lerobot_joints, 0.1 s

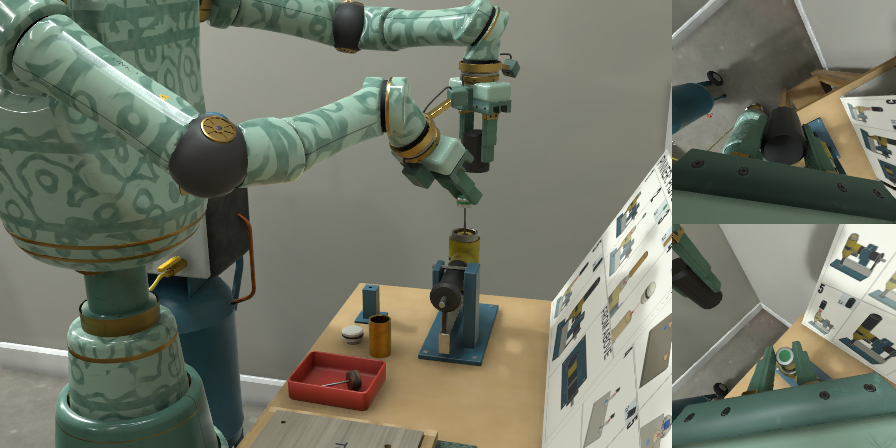R joints 59 5 -70 79 57 -62 -146, 540 123 1007, 44 55 -71, 78 -63 1, 24. L joints 71 43 -67 79 111 -116 116, 532 307 1027, -1 0 -100, 71 -70 -1, 46. Torso joints 428. Base. Camera 701 -1023 1337, -29 91 -31, 96 29 -3
{"right_j1.pos": 58.7, "right_j2.pos": 5.2, "right_j3.pos": -70.1, "right_j4.pos": 78.8, "right_j5.pos": 57.1, "right_j6.pos": -62.5, "right_j7.pos": -146.0, "right_grip.pos": 22, "left_j1.pos": 71.1, "left_j2.pos": 42.9, "left_j3.pos": -67.0, "left_j4.pos": 78.5, "left_j5.pos": 111.4, "left_j6.pos": -115.7, "left_j7.pos": 115.8, "left_grip.pos": 42, "t1.pos": 428.2, "forward.pos": 0.0, "left.pos": 0.0, "turn_left.pos": 0.0}

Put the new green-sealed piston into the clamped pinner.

{"right_j1.pos": 57.3, "right_j2.pos": 4.9, "right_j3.pos": -70.9, "right_j4.pos": 76.7, "right_j5.pos": 55.4, "right_j6.pos": -59.4, "right_j7.pos": -147.6, "right_grip.pos": 13, "left_j1.pos": 71.1, "left_j2.pos": 42.9, "left_j3.pos": -67.0, "left_j4.pos": 78.6, "left_j5.pos": 111.5, "left_j6.pos": -115.8, "left_j7.pos": 115.8, "left_grip.pos": 33, "t1.pos": 428.2, "forward.pos": -0.2, "left.pos": -0.1, "turn_left.pos": 0.0}
